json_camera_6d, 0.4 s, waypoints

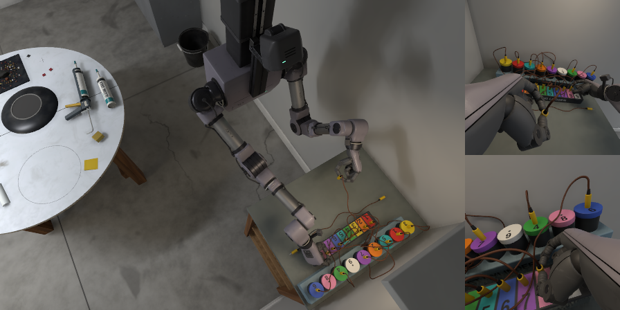R 412 428 1231, 72 13 68, 8 96 -26, 0, tips 14 35 109, 22 56 110, 5 45 63, -12 43 56, -28 40 51. L 458 97 1213, -57 67 49, -69 -70 16, 0, tips 15 -36 108, 22 -57 110, 5 -46 62, -12 -43 56, -28 -40 51. Base. Camera 1367, -1 -38 -92
{"right": {"position": [0.412, 0.428, 1.231], "rotation": [0.686, -0.242, -0.686, 0.078, 0.962, -0.262], "gripper": 0.000, "thumb": [0.014, 0.035, 0.109], "index": [0.022, 0.056, 0.110], "middle": [0.005, 0.045, 0.063], "ring": [-0.012, 0.043, 0.056], "little": [-0.028, 0.040, 0.051]}, "left": {"position": [0.458, 0.097, 1.213], "rotation": [-0.449, 0.244, -0.859, -0.691, -0.704, 0.161], "gripper": 0.000, "thumb": [0.015, -0.036, 0.108], "index": [0.022, -0.057, 0.110], "middle": [0.005, -0.046, 0.062], "ring": [-0.012, -0.043, 0.056], "little": [-0.028, -0.040, 0.051]}, "base": [0.000, 0.000, 0.000]}

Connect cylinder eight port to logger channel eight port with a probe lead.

{"right": {"position": [0.411, 0.430, 1.239], "rotation": [0.698, -0.234, -0.677, 0.078, 0.964, -0.252], "gripper": 0.000, "thumb": [0.020, 0.062, 0.091], "index": [0.020, 0.032, 0.091], "middle": [0.005, 0.045, 0.063], "ring": [-0.012, 0.043, 0.056], "little": [-0.027, 0.039, 0.052]}, "left": {"position": [0.458, 0.097, 1.213], "rotation": [-0.449, 0.246, -0.859, -0.693, -0.703, 0.161], "gripper": 0.000, "thumb": [0.017, -0.043, 0.105], "index": [0.021, -0.049, 0.105], "middle": [0.005, -0.045, 0.063], "ring": [-0.012, -0.042, 0.056], "little": [-0.027, -0.039, 0.051]}, "base": [0.000, 0.000, 0.000]}
